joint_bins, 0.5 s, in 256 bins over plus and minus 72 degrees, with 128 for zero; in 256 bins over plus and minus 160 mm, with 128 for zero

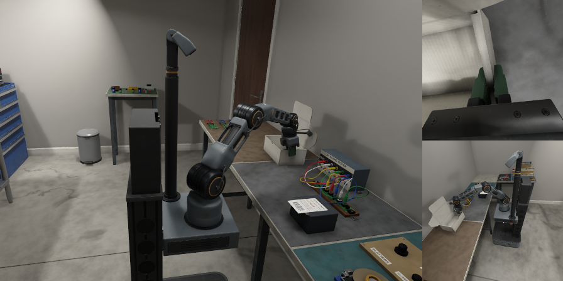R joints -32 38 69 -9 61 38, 577 292 71, 25 -1 -97, -4 -100 0, 9. Torso joints 393. Base. Camera -145 -886 598, 22 91 -35, 98 -21 6

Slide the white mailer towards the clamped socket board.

137 109 159 129 114 118 18 128 128 128 128
